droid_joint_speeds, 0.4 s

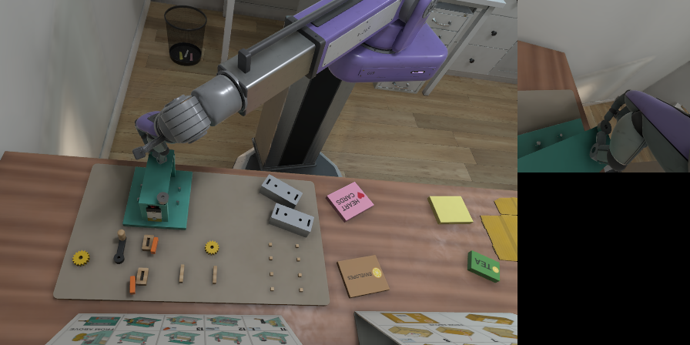R joints 60 83 160 -37 -87 97, 273 -612 113, 0 0 -100, -90 -44 0, 5, tips 18 29 105, 18 66 105, 7 32 71, -8 28 65, -17 31 57. Torso joints 697. Base. Camera 785 -605 766, -53 28 -81, 23 96 18

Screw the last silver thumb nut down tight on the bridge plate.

[0.24, -0.04, -0.182, 0.52, 1.33, -2.12, 0.86, 0.001, -0.011, -0.001, 0.000, 0.007, 0.000, 0.000, 0.001, 0.009, 0.000, 0.000, 0.011, -0.001, 0.000, 0.004, 0.000, 0.000, 0.000, 0.000]
